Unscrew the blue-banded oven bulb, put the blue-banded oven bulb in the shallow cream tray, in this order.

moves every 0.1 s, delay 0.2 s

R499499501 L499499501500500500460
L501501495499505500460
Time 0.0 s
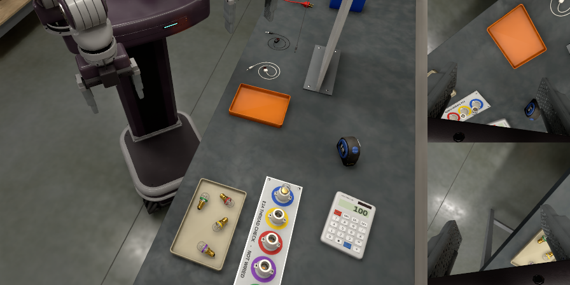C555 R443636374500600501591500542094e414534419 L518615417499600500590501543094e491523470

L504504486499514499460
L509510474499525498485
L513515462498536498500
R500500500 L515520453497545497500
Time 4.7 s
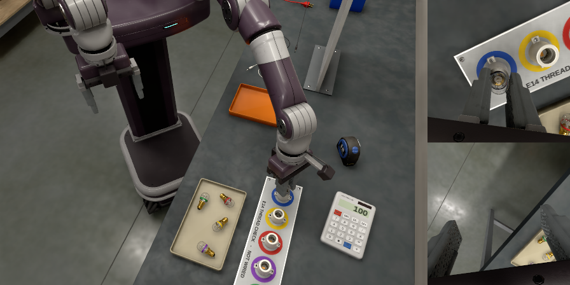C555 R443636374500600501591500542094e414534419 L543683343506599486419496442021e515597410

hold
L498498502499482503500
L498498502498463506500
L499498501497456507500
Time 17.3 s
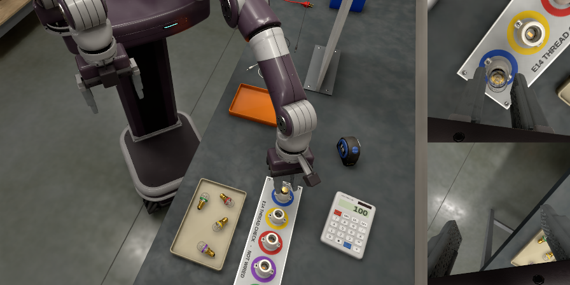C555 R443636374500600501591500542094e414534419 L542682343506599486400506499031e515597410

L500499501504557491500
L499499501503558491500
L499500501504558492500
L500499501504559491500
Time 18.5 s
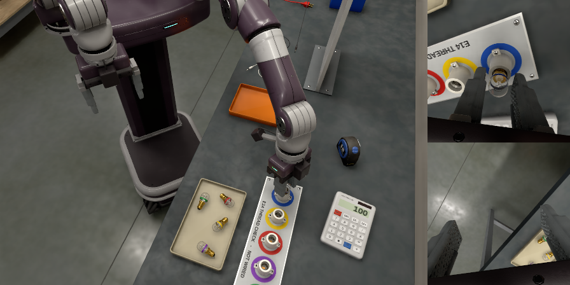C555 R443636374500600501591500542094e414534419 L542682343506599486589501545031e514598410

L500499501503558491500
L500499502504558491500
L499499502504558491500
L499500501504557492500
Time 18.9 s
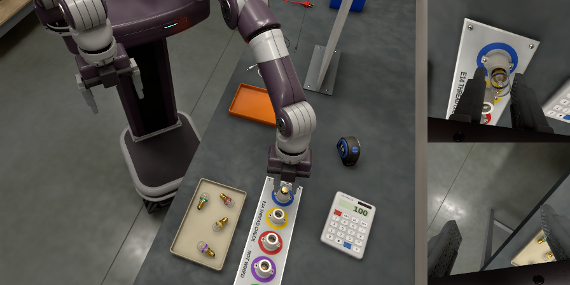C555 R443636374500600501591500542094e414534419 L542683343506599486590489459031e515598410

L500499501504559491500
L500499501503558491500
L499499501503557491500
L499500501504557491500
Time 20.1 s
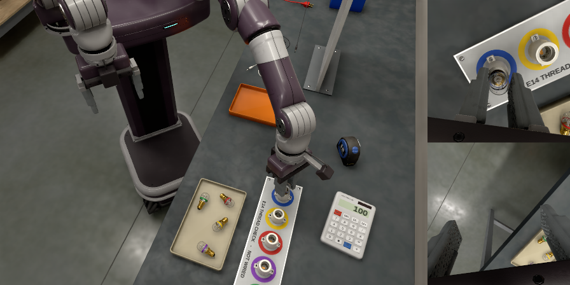C555 R443636374500600501591500542094e414534419 L542683343506599485418497443025e514598410

L499499501500500500497
hold
L499499501500499500497
hold
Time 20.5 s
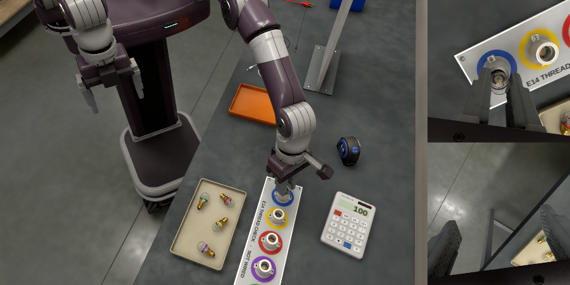C555 R443636374500600501591500542094e414534419 L542683343506599486418497444021e514598410

hold
L499499501498478504500
L499499501497455507500
L499499501496446508500
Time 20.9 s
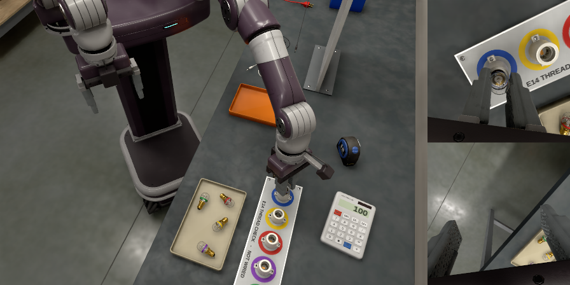C555 R443636374500600501591500542094e414534419 L542683343506599486426495432021e515598410

L499499501496446508500
L500498501496446509500
L500498502496447508500
L500498502496446508500
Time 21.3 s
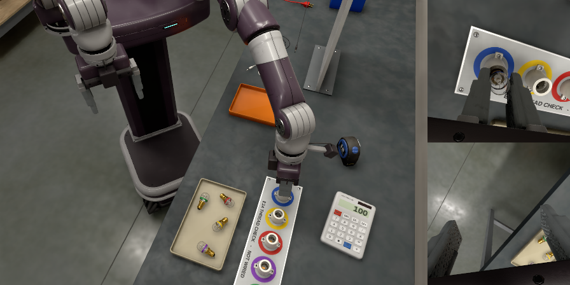C555 R443636374500600501591500542094e414534419 L542683343506599486500486401022e514599410

L500498503496446508500
L500498503496447508500
L500499504496446508500
L499499504497446508500
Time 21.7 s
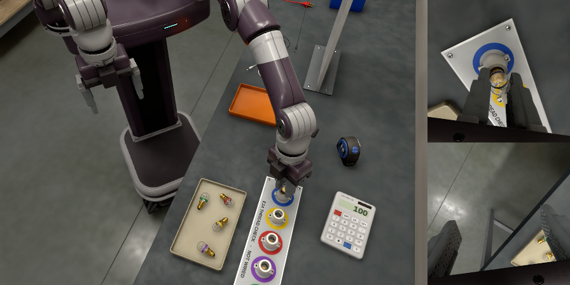C555 R443636374500600501591500542094e414534419 L542683342506599485574486435022e514598410

L499499505497446509500
L498499505497447509500
Re501501499 L498499505497447509500e501500498
L498500504497447509500e500501499
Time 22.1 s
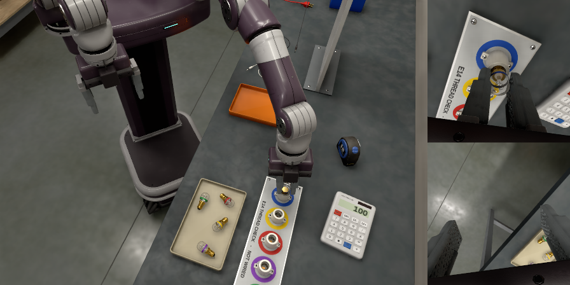C555 R443636374500600501591500542094e414534419 L543682342506599485599496511021e515597410

L498500504497446509500e500502499
L497500504497446509500e501503499
Re501502500 L497500503497446509500e501502499
L497499503497447509500
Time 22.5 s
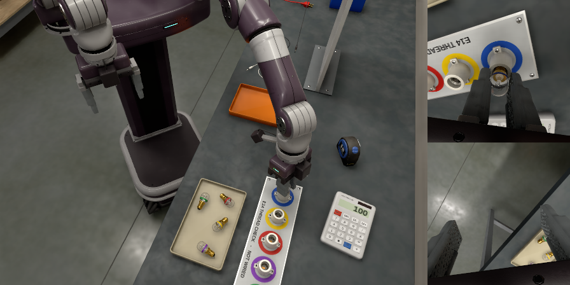C555 R443636374500600501591500542094e414534419 L543682343507599485559508580022e515597410

L498499503496447509500
L498499503496446509500
L498499503496446509500
L498499502496447508500
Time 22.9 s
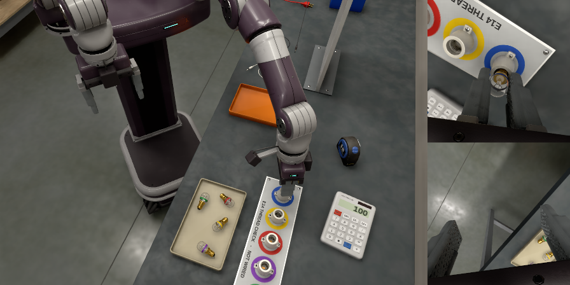C555 R443636374500600501591500542094e414534420 L543683343506599486480515597022e515597410

L498499502496447508500
L498499502496447508500
L498500502497446509500
L498500503497446509500
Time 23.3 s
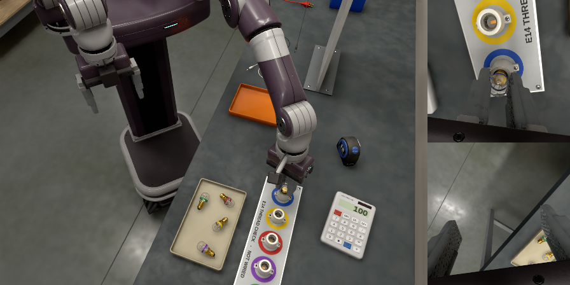C555 R443636374500600501591500542094e414534420 L543682343506599485414513550021e515596410

L498500503497450508500
L498500502498470505500
L498500502500490501500
L498500502500498500500
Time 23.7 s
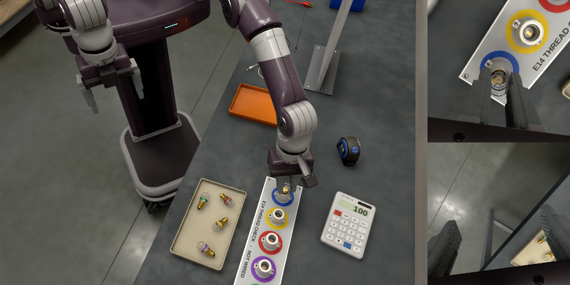C555 R443636374500600501591500542094e414534420 L543682343506599485401503484021e515596410

hold
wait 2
L498499502
L498497502
L498495502
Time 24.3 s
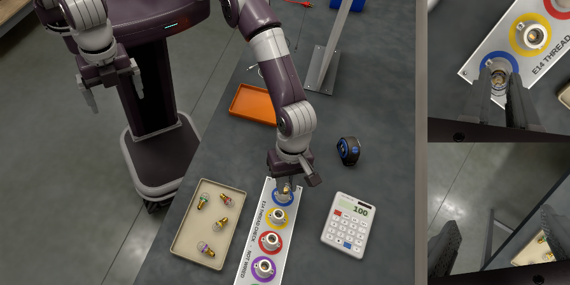C555 R443636374500600501591500542094e414534420 L543682343506599485402504482021e515596410

L498494502
L499495502500501500500
hold
L500499501
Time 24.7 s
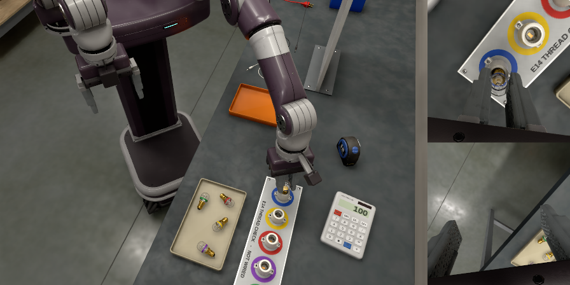C555 R443636374500600501591500542094e414534420 L542680343506599485402503483021e515595410

hold
L499497501
L497489500498502500500
L492481497496505500500
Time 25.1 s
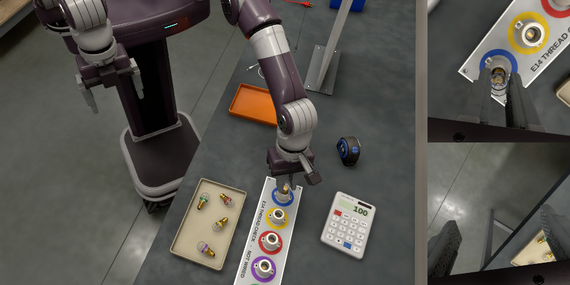C555 R443636374500600501591500542094e414534420 L542680343506599486402503483021e515594410

L475480489490513500500
L456485481484521501500
L447489478481525502500
L444493478480525504500
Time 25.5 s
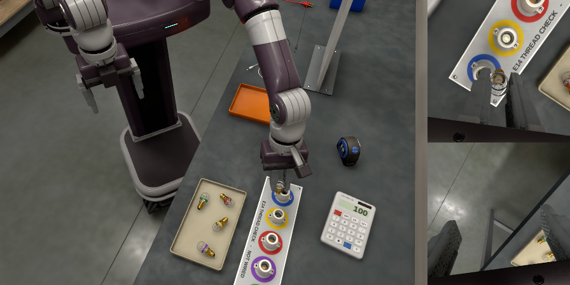C555 R443636374500600501591500542094e414534420 L532673338501595470400502502021e510582412

L444497478480525506500
L445500478481525507500
L444503478481526509500
L445506480482525511500
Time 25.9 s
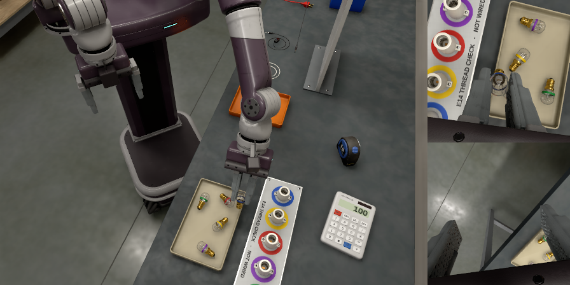C555 R443636374500600501591500542094e414534419 L507672328480583448407501538021e504582412

L451511483484523511500
L459516487488519510500
L474517493493511507500
L487516498
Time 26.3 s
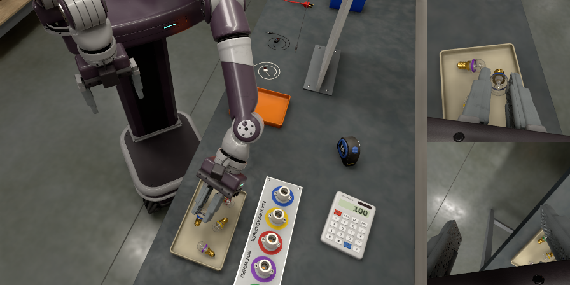C555 R443636374500600501591500542094e414534420 L487677320451566444425500566021e502600409

L495509500498501501500
hold
L500499501
hold
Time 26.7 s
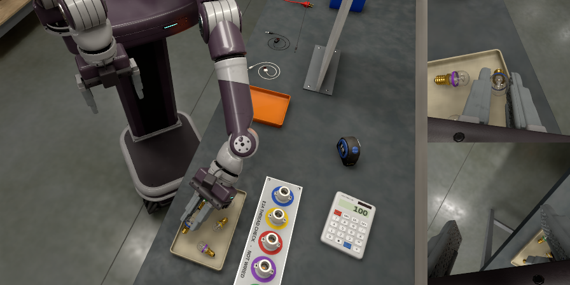C555 R443636374500600501591500542094e414534420 L483682319447563444427500568021e502607409

hold
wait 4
L501503501500499500500
L502508501500498500500
L502510501
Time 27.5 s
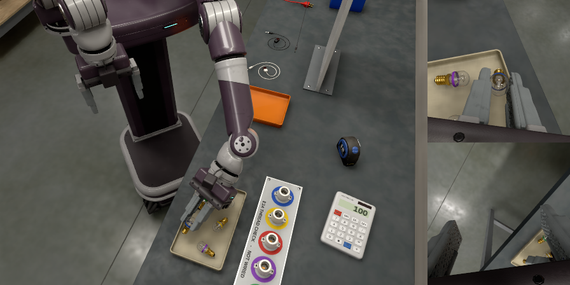C555 R443636374500600501591500542094e414534420 L483682319447563443427500568021e502607409

L501510501
L500508501
L500506502
L500503501
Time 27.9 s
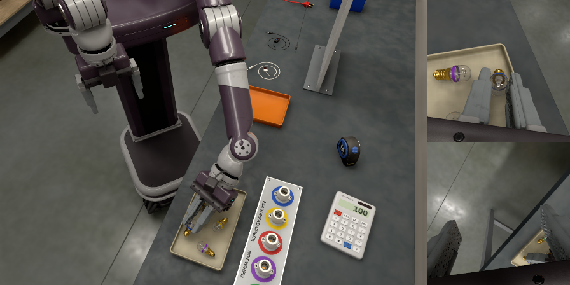C555 R443636374500600501591500542094e414534420 L484687319448563443426500567021e502612409

L500502501
hold
hold
hold
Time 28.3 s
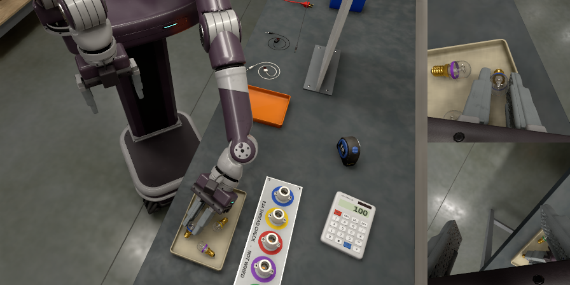C555 R443636374500600501591500542094e414534420 L484689319448563443426500567021e502613409

hold
L500500501500500500507
hold
hold
hold
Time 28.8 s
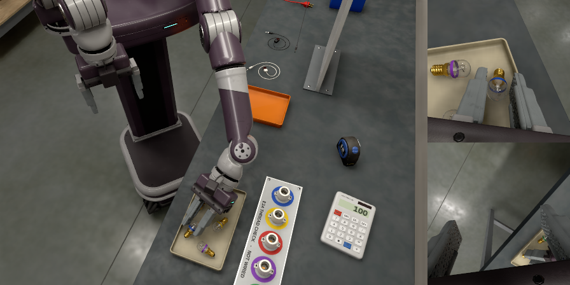C555 R443636374500600501591500542094e414534419 L484689319448563443426500567028e502614409

L502487504
L506467509
L511454514500500500515
L514453518500500500500
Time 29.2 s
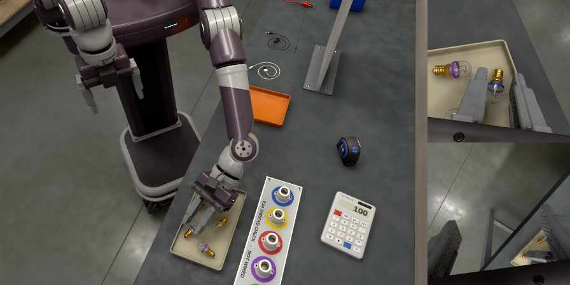C555 R443636374500600501591500542094e414534420 L485683321448563442426500567028e503606409

L511466515
L505484508
L501496502
L500498500
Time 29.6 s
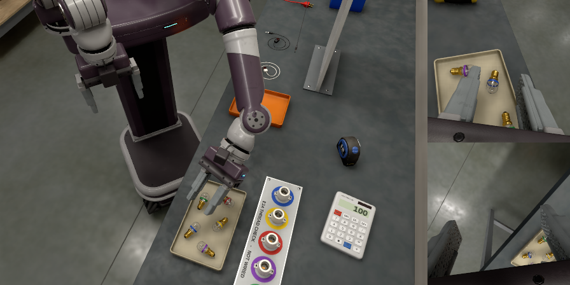C555 R443635375500600501591500542094e414534419 L490669326448563442425500567043e505590413

hold
hold
hold
hold
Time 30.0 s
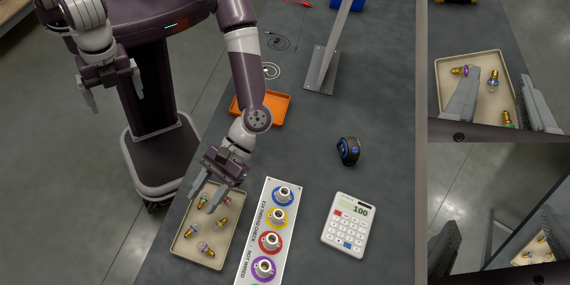C555 R443636374500600501591500542094e414534420 L490669326448563442426500567043e505590413

hold
hold
hold
hold
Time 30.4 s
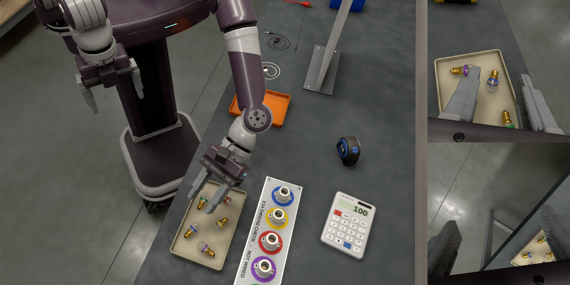C555 R443636374500600501591500542094e414534419 L490669326448563442426500567043e505590413

hold
hold
R500499501
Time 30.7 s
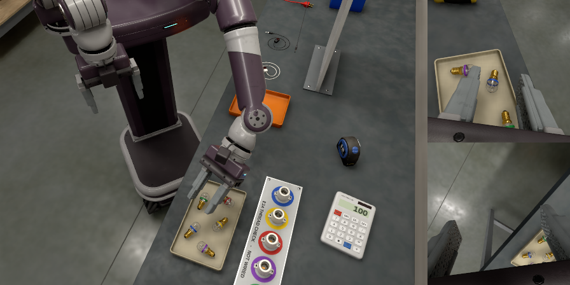C555 R443636374500600501591500542094e414534420 L490669326448563442426500567043e505590413

done
